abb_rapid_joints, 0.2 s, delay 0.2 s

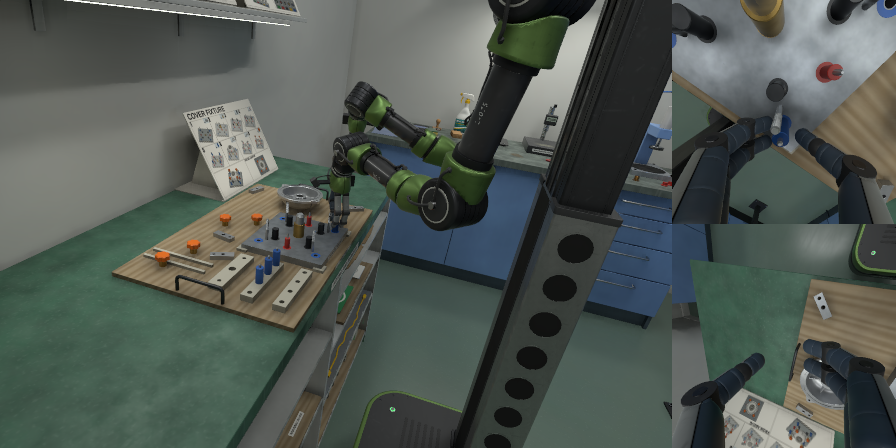R joints -3 -2 117 -58 -93 -117, 468 -339 204, 9 -33 -94, -24 91 -34, 42, tips 0 -30 145, 12 29 147, -12 29 147. L joints -39 4 94 12 -62 161, 429 -92 66, -3 2 -100, 56 -83 -4, 24, tips 0 21 145, 12 -20 147, -12 -20 146. Torso joints 774. Base. Camera 142 983 560, 23 -88 -41, -94 -31 12
T_ROB_R: MoveAbsJ [-3.3,-2.2,117.3,-58.1,-92.9,-117.2], vmax, fine, tool0;
T_ROB_R: g_MoveTo 41.7;
T_ROB_R: Set_thumb [0.0,-29.9,145.3];
T_ROB_R: Set_index [11.5,28.9,146.6];
T_ROB_R: Set_middle [-11.5,28.9,146.6];
T_ROB_L: MoveAbsJ [-39.3,4.0,93.7,12.4,-61.7,161.1], vmax, fine, tool0;
T_ROB_L: g_MoveTo 23.9;
T_ROB_L: Set_thumb [0.0,20.9,145.1];
T_ROB_L: Set_index [11.5,-20.0,146.6];
T_ROB_L: Set_middle [-11.5,-20.2,146.3];
Set_torso [773.9];
Set_base [0.0,0.0,0.0];

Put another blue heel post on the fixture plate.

T_ROB_R: g_MoveTo 41.8;
T_ROB_R: Set_thumb [0.0,-29.7,145.8];
T_ROB_R: Set_index [11.5,29.4,146.9];
T_ROB_R: Set_middle [-11.5,29.4,146.9];
T_ROB_L: MoveAbsJ [-38.6,3.7,98.8,12.1,-66.5,162.0], vmax, fine, tool0;
T_ROB_L: g_MoveTo 24.0;
T_ROB_L: Set_thumb [0.0,21.0,145.0];
T_ROB_L: Set_index [11.5,-20.2,146.5];
T_ROB_L: Set_middle [-11.5,-20.0,146.3];
Set_base [0.1,0.0,0.0];
